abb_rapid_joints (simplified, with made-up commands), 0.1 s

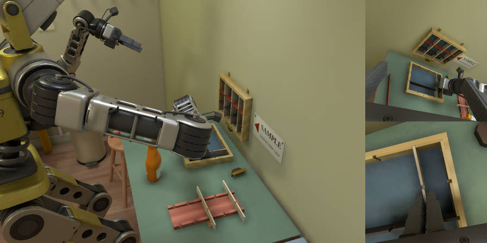R joints 69 43 -94 101 -129 75 89, 484 -205 24, 32 -14 -94, -39 -92 0, 4. L joints 36 38 -10 137 -119 83 42, 431 128 333, 66 -59 -45, -43 -80 41, 110. Torso joints 312. Base. Camera -51 -844 666, 48 70 -52, 81 -58 -3
T_ROB_R: MoveAbsJ [69.3,42.8,-93.7,100.8,-129.5,74.6,89.4], v10, fine, tool0;
T_ROB_R: g_MoveTo 4.0;
T_ROB_L: MoveAbsJ [35.8,38.0,-10.2,137.4,-118.5,83.0,42.1], v10, fine, tool0;
T_ROB_L: g_MoveTo 110.0;
Set_torso [312.0];
Set_base [0.0,0.0,0.0];

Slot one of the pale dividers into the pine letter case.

T_ROB_R: MoveAbsJ [70.2,42.8,-94.9,100.9,-129.2,74.2,90.0], v50, fine, tool0;
T_ROB_R: g_MoveTo 25.0;
T_ROB_L: MoveAbsJ [36.0,38.1,-10.1,137.4,-118.4,83.1,42.2], v10, fine, tool0;
